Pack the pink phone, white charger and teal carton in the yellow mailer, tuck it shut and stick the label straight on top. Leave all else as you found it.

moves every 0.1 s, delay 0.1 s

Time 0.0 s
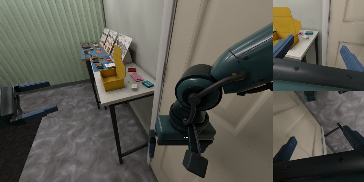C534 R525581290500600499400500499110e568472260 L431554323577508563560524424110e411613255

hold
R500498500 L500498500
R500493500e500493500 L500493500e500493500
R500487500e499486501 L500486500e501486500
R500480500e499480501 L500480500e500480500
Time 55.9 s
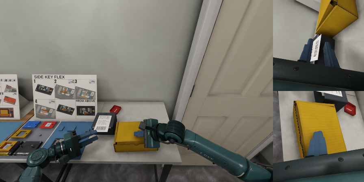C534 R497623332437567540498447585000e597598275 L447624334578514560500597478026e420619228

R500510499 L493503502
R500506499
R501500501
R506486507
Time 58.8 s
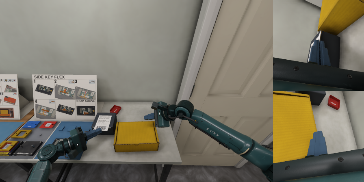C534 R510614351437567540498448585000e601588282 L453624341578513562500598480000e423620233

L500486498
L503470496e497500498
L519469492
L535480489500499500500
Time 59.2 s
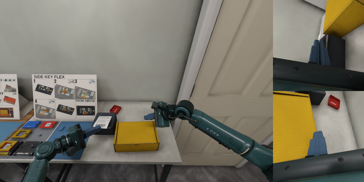C534 R510614351437567540498448585000e601588282 L456615340577514562499598479000e423620232

L545491488
L549497487500499499500
L550501487500498499500
L550501487
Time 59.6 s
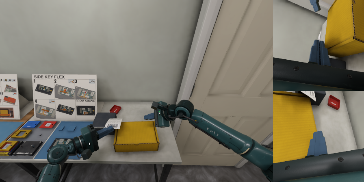C534 R510614351437567540498448585000e601588282 L476613335576513564500598479000e433621226

L550501487500499500500
R498501500 L549502487
R487505498 L541507489500499500500e517499490
R475509495500499500500 L531513492e499499494
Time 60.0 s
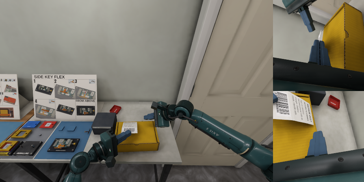C534 R508614351437567540498448585000e599589282 L496614330575513565501598479000e443621221

R467515495 L517520495e484499499
R467518498 L505523498e483499500
R479513499 L500516500e490500500
Le497500500
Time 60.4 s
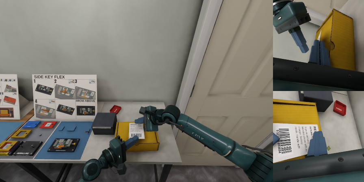C534 R496621349437567539497448585000e591594284 L501622328575513565501598479000e439621220

R500500500 L500500500
hold
R500501500
R501507500
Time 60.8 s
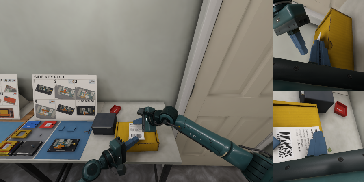C534 R496621349437567539497448585000e591594284 L500622328575513565501598479000e438621221

R501513500
R500513500
R499510500
R500506500
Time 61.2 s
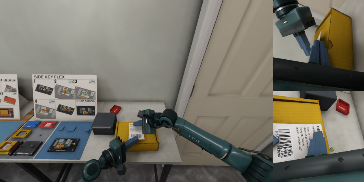C534 R496625349437567539497447585000e591595283 L500622329575513565501598480000e438621221

hold
hold
R500506500 L500499500
R500507500 L500497500500500500514
R500508500
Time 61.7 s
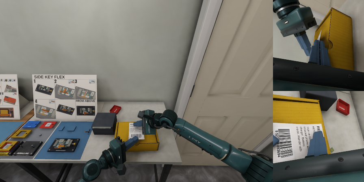C534 R496625349436566540497447585000e591595283 L500622329575513565501598480000e438621221

hold
hold
L499500498
L492499493
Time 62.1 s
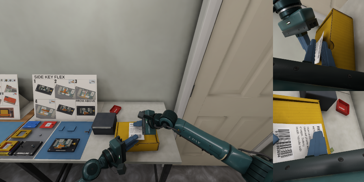C534 R496625350436566540498447585000e591596283 L500621329575513565501598480014e438621221

L484498487
L475495480
R500506500 L469492475500500500540
R500501498 L467487476500500500540
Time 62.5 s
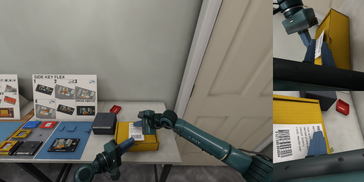C534 R496625349436566540498447585000e591595283 L492620322575513565501598480014e430618212

R501495493 L468483482500500500540
R501494483 L473481492500500500536
R501495475 L477480500
R501502480 L479480505
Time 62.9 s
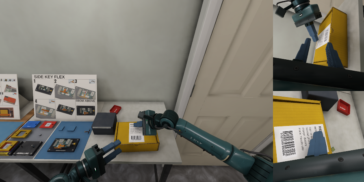C534 R496623344437567539497448585000e593596281 L480613315574514565500598479046e421614207

R501508490 L480480507
R500511497 L480481507
R499510499 L480480507
L480481507
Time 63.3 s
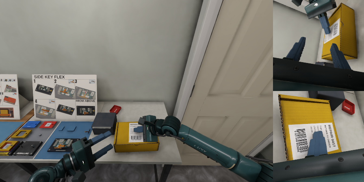C534 R496625340437566540498447585000e594597279 L471604318574514565500598479060e414613210

R500508500 L481482507
L488489505
R500506499
R500501497
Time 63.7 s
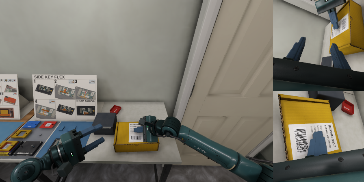C534 R497626341436566540498447585000e594597279 L464598320575514565500598479060e410612213

R500496493
R500494483 L500500500
R501495476
R501502480
